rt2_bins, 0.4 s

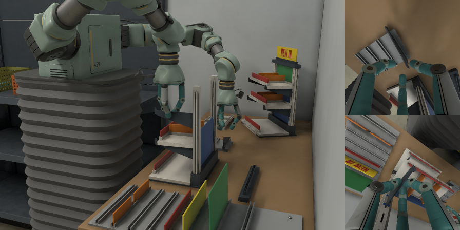R 400 -108 989, 2 -1 -100, -3 100 -2, 0, tips 0 -10 146, 5 4 145, -5 3 146. L 497 247 860, 0 -1 -100, 100 1 0, 36, tips 0 26 146, 22 -13 147, -22 -13 147. Base. Camera 784 -1091 1260, -34 90 -25, 93 36 0

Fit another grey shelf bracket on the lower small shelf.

0 127 128 122 128 128 128 212 128 128 128 128 128 128 128 128 128 128 128 128 128 128 128 189 128 128 128 128 128 128 128 128 128 128 128 128
